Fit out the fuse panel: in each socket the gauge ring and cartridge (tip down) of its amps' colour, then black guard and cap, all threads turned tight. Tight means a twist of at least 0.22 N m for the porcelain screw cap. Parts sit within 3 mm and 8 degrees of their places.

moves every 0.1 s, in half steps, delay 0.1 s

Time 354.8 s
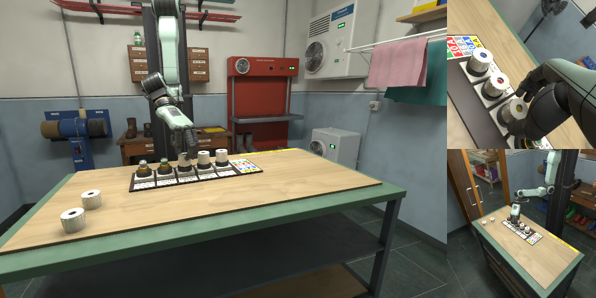C516 R462547423500600499576500435047t520523649i531589650m508589649r487548579e431499526

R500500500500430500500
R498500499503428499500
R498500499502436501500
R500500500502450501500
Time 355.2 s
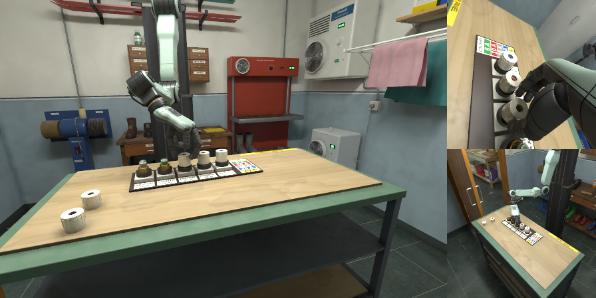C516 R462547423500600499599500483047t520523649i531589650m508589649r487548579e431497511

R501500503502466501500
hold
hold
hold
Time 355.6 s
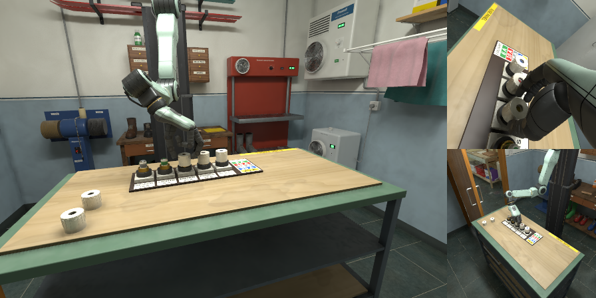C516 R462547423500600500600500503047t520523649i531589650m508589649r487548579e431495503

hold
Rt500504500i500496500m500497500
R501500498500504500500t500505500i500495500m500496500
Rt499505500i500495500m500496500
R499500502500504500500t499504500i500495500m500496500
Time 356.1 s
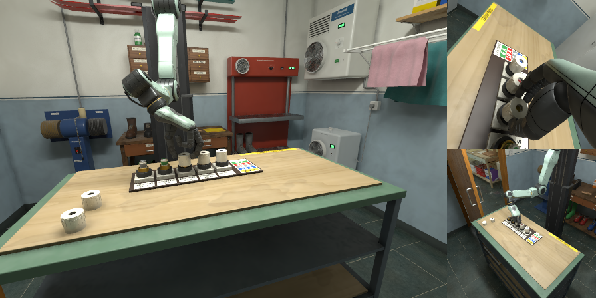C516 R462547423500600500600500502041t520526649i531586650m508586649r487548579e431495503

R499500502500504500500t500499500i500495500m500496500
R500500500500506500500i500499500m500496500
R500502500500512500500t501507499i499497499m500498499
R498502499500522500500t502520496i499491498m500493498r500501497
